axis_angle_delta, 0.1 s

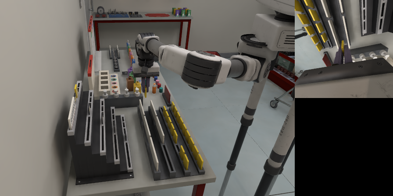R 651 -74 161, 0 -1 -100, 98 22 0, 5. Base. Camera 610 822 656, 3 -86 -52, -100 -5 3

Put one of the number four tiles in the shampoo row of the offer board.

position: 5.5 2.8 3.4; rotation: 0.56 -0.82 -0.08 0.3; gripper: 0.0
